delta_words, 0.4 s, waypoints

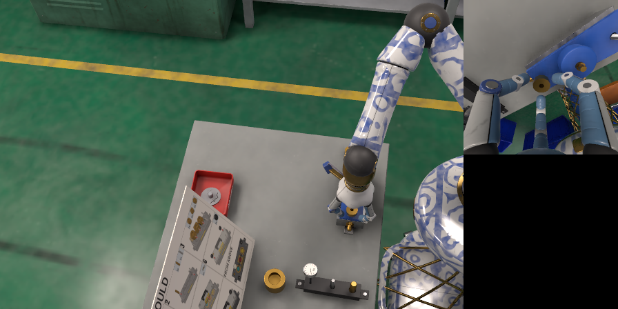R 183 1479 722, 0 100 0, 97 -1 25, 43, tips 0 -29 146, 26 15 146, -26 15 147. Base. Camera 1558, -7 85 52, 100 9 0

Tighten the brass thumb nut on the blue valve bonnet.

R down 5 away 1 ccw 37 open 1i500500500m500500500
